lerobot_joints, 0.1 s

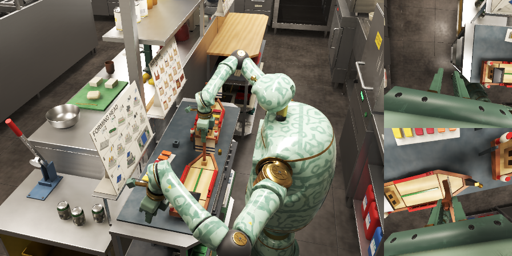R joints 128 41 -121 124 131 -83 98, 378 -170 1098, 1 1 -100, 0 -100 -1, 22. L joints 114 80 -89 113 132 -113 61, 424 398 1177, 25 -5 -97, -18 -98 0, 24. Torso joints 385. Base. Camera 69 1137 2081, 22 -79 -57, -97 -26 -2
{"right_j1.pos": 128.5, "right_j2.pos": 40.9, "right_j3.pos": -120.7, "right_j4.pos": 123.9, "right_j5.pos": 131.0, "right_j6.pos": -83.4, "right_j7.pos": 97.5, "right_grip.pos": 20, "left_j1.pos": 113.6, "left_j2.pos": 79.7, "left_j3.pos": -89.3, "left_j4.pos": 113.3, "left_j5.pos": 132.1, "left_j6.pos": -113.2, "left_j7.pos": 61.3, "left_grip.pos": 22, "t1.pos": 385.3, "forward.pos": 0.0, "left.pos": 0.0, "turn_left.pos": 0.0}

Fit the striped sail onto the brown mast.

{"right_j1.pos": 128.4, "right_j2.pos": 40.9, "right_j3.pos": -120.7, "right_j4.pos": 123.8, "right_j5.pos": 131.0, "right_j6.pos": -83.4, "right_j7.pos": 97.4, "right_grip.pos": 38, "left_j1.pos": 113.6, "left_j2.pos": 79.7, "left_j3.pos": -89.3, "left_j4.pos": 113.3, "left_j5.pos": 132.1, "left_j6.pos": -113.2, "left_j7.pos": 61.3, "left_grip.pos": 22, "t1.pos": 385.3, "forward.pos": 0.0, "left.pos": 0.1, "turn_left.pos": 0.0}
